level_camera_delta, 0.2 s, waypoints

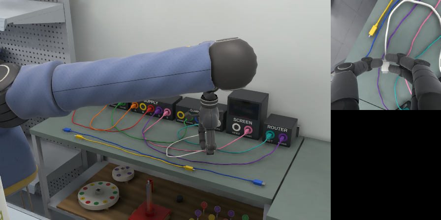R 140 769 1300, 0 100 0, -7 0 100, 8, tips 0 -19 159, 15 7 161, -15 17 159. Base. Camera 824, -1 42 91, 100 2 0

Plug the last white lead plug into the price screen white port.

R515486522499481501492t500523484i500480486m500481490 B500500500
